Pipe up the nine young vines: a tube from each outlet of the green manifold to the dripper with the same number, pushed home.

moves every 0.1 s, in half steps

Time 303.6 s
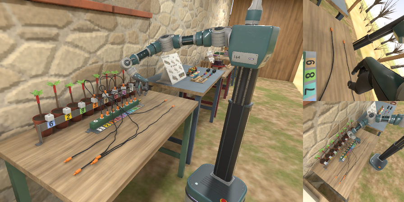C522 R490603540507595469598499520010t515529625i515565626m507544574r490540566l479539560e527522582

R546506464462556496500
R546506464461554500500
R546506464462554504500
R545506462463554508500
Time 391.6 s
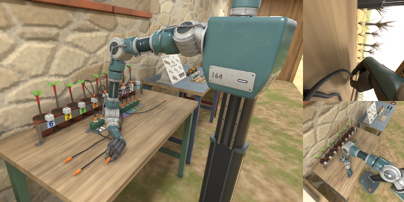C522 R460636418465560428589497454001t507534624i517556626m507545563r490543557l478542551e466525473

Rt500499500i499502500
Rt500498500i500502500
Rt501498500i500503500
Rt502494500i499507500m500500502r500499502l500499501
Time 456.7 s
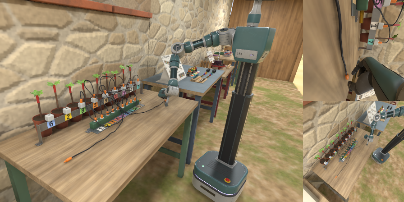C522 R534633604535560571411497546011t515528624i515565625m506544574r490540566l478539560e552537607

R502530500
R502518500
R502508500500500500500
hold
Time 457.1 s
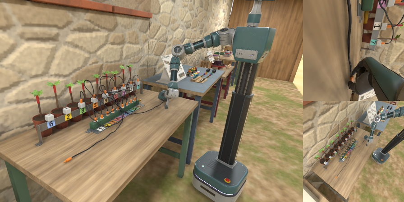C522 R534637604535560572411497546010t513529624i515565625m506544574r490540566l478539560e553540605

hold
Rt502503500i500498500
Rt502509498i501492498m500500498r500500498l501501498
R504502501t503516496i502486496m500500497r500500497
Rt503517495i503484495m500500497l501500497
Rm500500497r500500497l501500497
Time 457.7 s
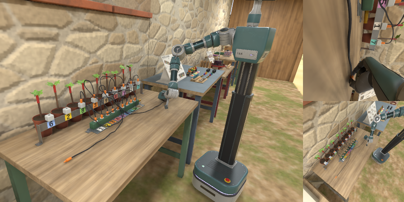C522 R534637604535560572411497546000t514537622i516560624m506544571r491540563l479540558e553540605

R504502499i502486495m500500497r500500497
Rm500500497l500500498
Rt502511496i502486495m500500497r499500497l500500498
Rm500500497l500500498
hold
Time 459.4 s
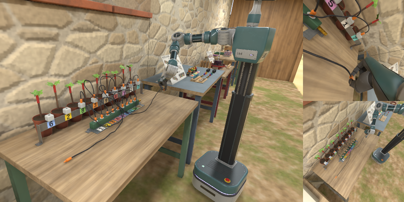C522 R529610602525593527430498571001t514536623i516559624m507545563r489543556l478541551e554519634

R489434498458534543500t501507498i501493498
R489440498462536545500t501503499i501496499
R490448500467536546500
R490456500471538549500
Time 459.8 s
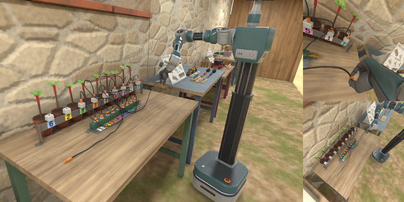C522 R525598601495600498451500587002t515535623i516559625m507545563r489543556l478541551e562513649

R492464502476540550500t501506499i501494499
R493470504480542551500
R493474504484544550500
R494478501488542550500
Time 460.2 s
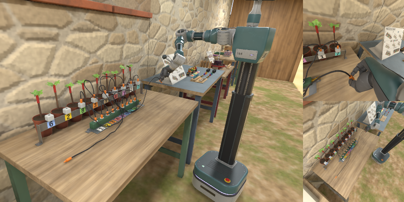C522 R522593601463592491476500597001t514536624i516559625m507545563r489543556l478541551e564513651

R494480499493536544500t501507498i500493498m500500501
R496484499495528536500
R498488498497520525500
R500494500499512515500
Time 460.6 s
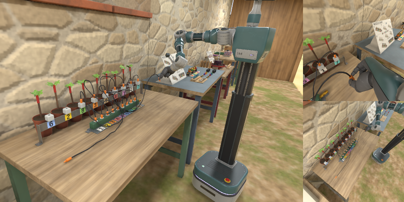C522 R520589601438578498498501600001t514536624i516559625m507545563r489543556l478541551e561515647

hold
hold
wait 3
R502502500
hold
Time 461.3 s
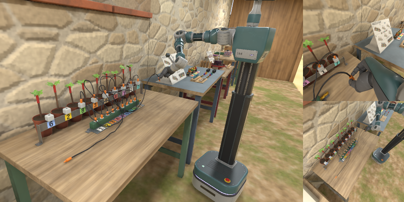C522 R519589601437578499499500600001t514536624i516559625m507545563r489543556l478541551e560515646

R502502500
hold
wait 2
Rt501509498i501491497
hold
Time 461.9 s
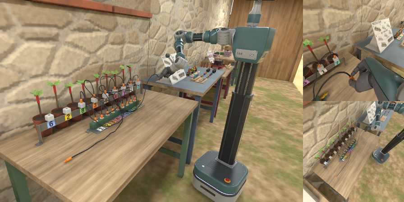C522 R519589601437578499499500600001t514536624i516559625m507545563r489543556l478541551e560515646

Rm500500499
Rt502509497i502490497
hold
hold
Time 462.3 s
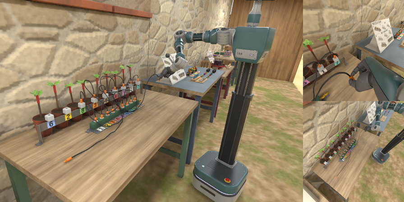C522 R519589601437578499499500600001t514536624i516559625m507545562r489543556l478541551e560515646

B501500500
B504501500
B509502500
B513504500
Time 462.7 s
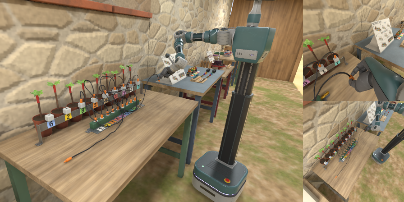C522 R519589600437578499499501600001t514536624i516559625m507545562r489543556l478541551e559515645

B518505500
B522506500
B527506500
B530507500
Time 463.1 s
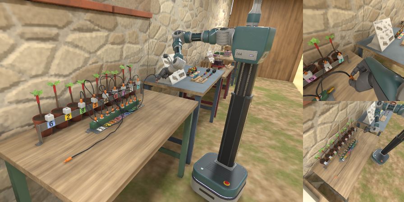C522 R514589592437578499499501600001t514536624i516559625m507545562r489543556l478541551e555515637

B534508500
B538510500
B541510500
B545511500
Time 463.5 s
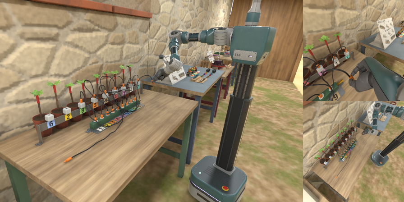C522 R506589579437578499499500600001t514536624i516559625m507545562r489543556l478541551e547515623

B548512500
B551513500
B553513500
B555514500
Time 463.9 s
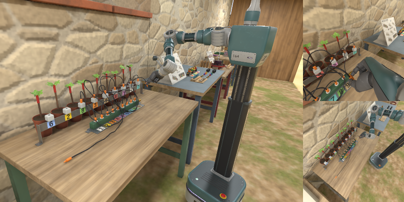C522 R495589560437578499499500600001t514536624i516559625m507545562r489543556l478541551e536515605

B557514500
B559515500
B561515500
B562515500
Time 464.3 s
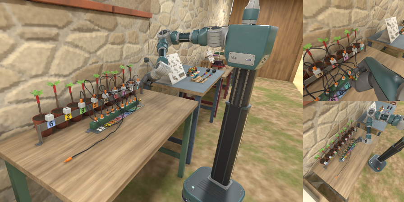C522 R482589539437578499499500600001t515536624i516559625m507545562r489543556l478541551e523515583

B563515501
B563516501
B563516500
B563516500
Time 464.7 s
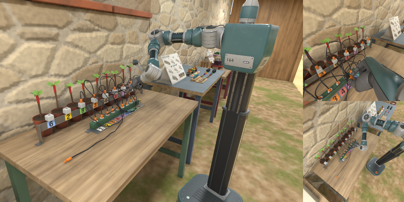C522 R468589515437578499499500600001t515536624i516559625m507545562r489543556l478541551e509515560

R504498501 B563515500
B562515500
B560515500
B559515500
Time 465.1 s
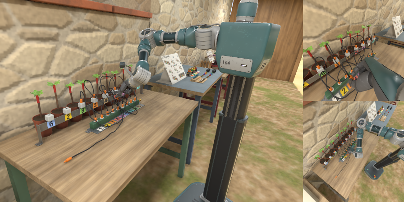C522 R454590492437578499499500600001t515536624i516559625m507545562r489543556l478541551e495515537

B557514500
B555514500
B552513500
B550512500
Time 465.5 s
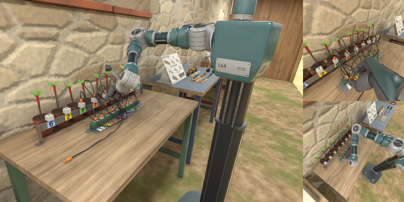C522 R443589474437578499499500600001t515536624i516559625m507545562r489543556l478541551e483515516

B547511500
B544511500
B541511500
B537510500
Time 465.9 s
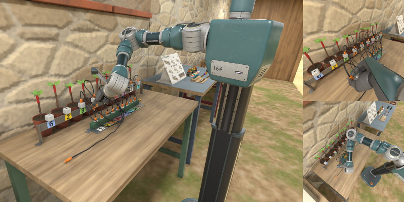C522 R432589455437578499499500600001t515536624i516559625m507545562r489543556l478541551e473515500

B533508500
B529507500
B525506500
B521505500
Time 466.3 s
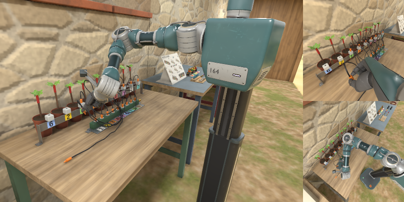C522 R426589445437578499499500600001t515536624i516559625m507545562r489543556l478541551e467515489

B516504500
B512503500
B507502500
hold
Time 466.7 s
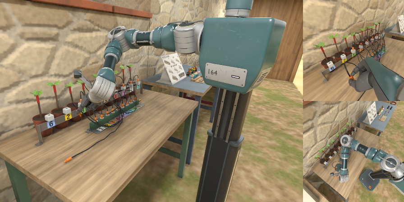C522 R423589439437578499499500600001t515536624i516559625m507545562r489543556l478541551e464515484

hold
hold
hold
hold
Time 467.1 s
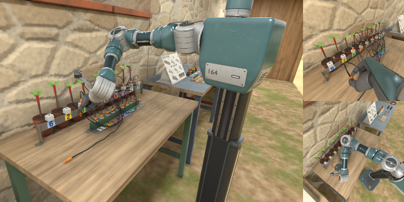C522 R423589439437578499499501600001t515536624i516559625m507545562r489543556l478541551e464515484

hold
hold
hold
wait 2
R496500511501502504500
